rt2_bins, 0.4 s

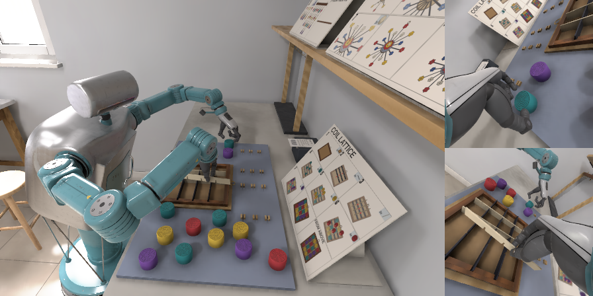R 581 -96 97, 0 -1 -100, 14 99 -1, 0, tips 15 37 125, 21 52 124, 4 51 123. L 627 264 50, 0 0 -100, -88 47 0, 33, tips 15 -14 109, 15 -80 110, 6 -43 75. Base. Camera 690 -771 616, -8 86 -51, 100 10 1

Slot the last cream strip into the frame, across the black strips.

0 113 131 113 129 128 160 255 128 128 128 128 128 128 128 128 128 128 128 128 128 128 128 168 128 128 128 128 128 128 128 128 128 128 128 128
